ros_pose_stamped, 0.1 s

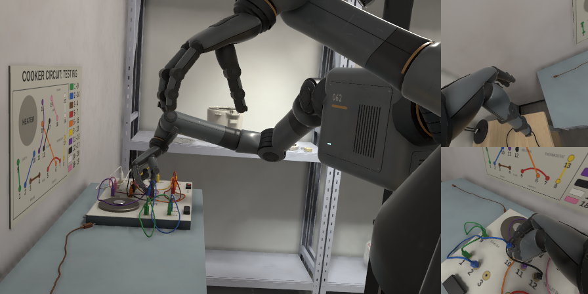R 462 -531 86, -10 49 -87, 99 -2 -13, 0, tips 17 36 124, 24 57 125, 6 45 63, -14 43 56. L 547 184 416, 0 0 -100, -100 0 0, 96, tips 17 13 122, 29 -106 123, 6 -107 125, -18 -107 121. Base. Camera 769 811 468, -37 -91 -17, -93 36 8
right_pose: {position: {x: 0.4622, y: -0.5315, z: 0.0857}, orientation: {x: -0.701, y: -0.665, z: -0.135, w: 0.219}}
right_gripper: {position: 0.0000}
right_thumb: {thumb_x: 0.0166, thumb_y: 0.0362, thumb_z: 0.1236}
right_index: {index_x: 0.0244, index_y: 0.0573, index_z: 0.1248}
right_middle: {middle_x: 0.0056, middle_y: 0.0454, middle_z: 0.0631}
right_ring: {ring_x: -0.0136, ring_y: 0.0429, ring_z: 0.0558}
left_pose: {position: {x: 0.5467, y: 0.1836, z: 0.4163}, orientation: {x: 0.707, y: -0.707, z: 0.000, w: 0.000}}
left_gripper: {position: 0.0960}
left_thumb: {thumb_x: 0.0169, thumb_y: 0.0127, thumb_z: 0.1219}
left_index: {index_x: 0.0291, index_y: -0.1060, index_z: 0.1235}
left_middle: {middle_x: 0.0056, middle_y: -0.1069, middle_z: 0.1246}
left_ring: {ring_x: -0.0180, ring_y: -0.1070, ring_z: 0.1210}
base: {forward: 0.0000, left: 0.0000, turn_left: 0.000}

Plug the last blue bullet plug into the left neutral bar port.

right_pose: {position: {x: 0.4675, y: -0.5326, z: 0.0791}, orientation: {x: -0.701, y: -0.666, z: -0.135, w: 0.219}}
right_gripper: {position: 0.0001}
right_thumb: {thumb_x: 0.0186, thumb_y: 0.0462, thumb_z: 0.1206}
right_index: {index_x: 0.0233, index_y: 0.0474, index_z: 0.1212}
right_middle: {middle_x: 0.0056, middle_y: 0.0446, middle_z: 0.0636}
right_ring: {ring_x: -0.0134, ring_y: 0.0423, ring_z: 0.0563}
left_pose: {position: {x: 0.5468, y: 0.1836, z: 0.4163}, orientation: {x: 0.707, y: -0.707, z: 0.000, w: 0.000}}
